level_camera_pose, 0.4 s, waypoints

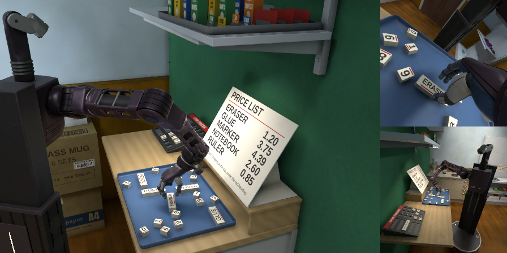R -62 709 1004, 0 100 0, -99 0 -15, 30, tips 12 18 105, 20 61 106, 5 61 105, -8 34 55, -18 33 50. Base. Camera 758, 0 40 92, 100 -1 0
R484677501500600500401500485030t500500500i500500500m500500500r500500500l500500500 B500500500

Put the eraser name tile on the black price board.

R485681501500600500401500485030m501500501r500500499
